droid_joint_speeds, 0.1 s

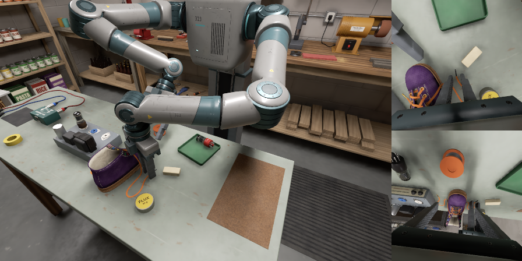R joints 97 9 -122 130 -147 90 -51, 562 -7 87, 74 5 -67, -6 100 0, 114. L joints 73 22 -82 85 74 -90 49, 656 89 12, 0 0 -100, 22 98 0, 24. Torso joints 694. Base. Camera 907 469 527, -64 -46 -62, -57 82 -2

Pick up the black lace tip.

[0.00, 0.00, 0.00, 0.00, 0.00, 0.00, 0.00, 0.11, -0.01, 0.01, 0.00, 0.00, 0.00, 0.00, -0.01, 1.00, 0.000, 0.000, 0.000, 0.00]
